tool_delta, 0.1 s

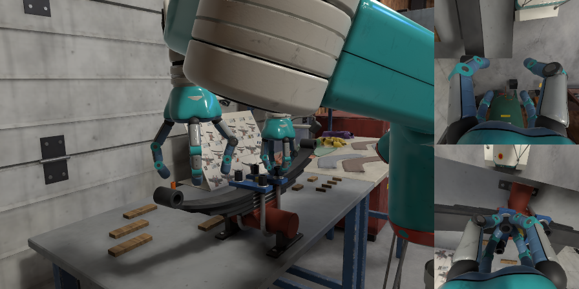R 145 204 795, 0 100 -1, -95 0 -31, 18, tips 0 -17 123, 14 0 124, 0 14 125, -16 0 124. L -37 125 496, 1 100 0, 99 -1 11, 77, tips 0 45 123, 45 0 123, 0 -45 123, -45 0 123. Base. Camera 381, 0 17 98, 100 3 0

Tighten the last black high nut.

R500500501500500557483t500514493i483500489m500482488r518500489 L500500500500500500499t500500500i500500500m500500500r500500500 B500500500
